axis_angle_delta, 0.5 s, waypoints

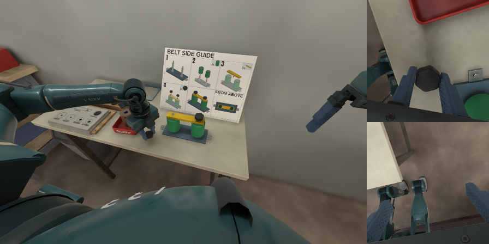R 373 -267 247, -1 0 -100, 0 -100 0, 110. L 391 255 38, 1 -1 -100, 92 -40 1, 34. Base. Head 16 46. Camera 107 22 461, 67 19 -72, 27 -96 0

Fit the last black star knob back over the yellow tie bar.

right position: 0.0 0.0 0.0
left position: 2.7 -2.7 10.2; rotation: -0.01 0.01 1.00 15.3; gripper: 0.0
base: 0.0 0.0 0.0
head: -0.1 -0.1
